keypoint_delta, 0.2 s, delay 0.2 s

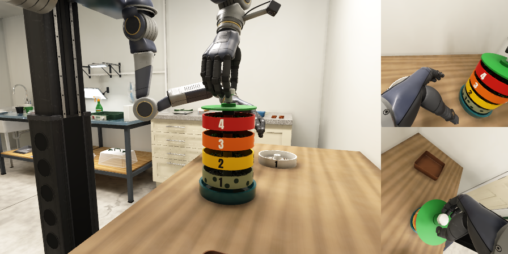R 96 1 573, 11 98 19, -50 22 -84, 37, tips 15 20 124, 21 73 126, 4 73 126, -12 73 122, -28 76 110. L 161 128 729, -27 71 -65, -92 0 38, 96, tips 15 12 123, 21 -106 124, 4 -106 125, -13 -107 122, -28 -104 102. Base. Camera 268, 0 16 99, 100 1 0

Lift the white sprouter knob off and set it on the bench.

R500500500495502492505498508t500508500i500497499m500497499r500490500l500493500 B500500500
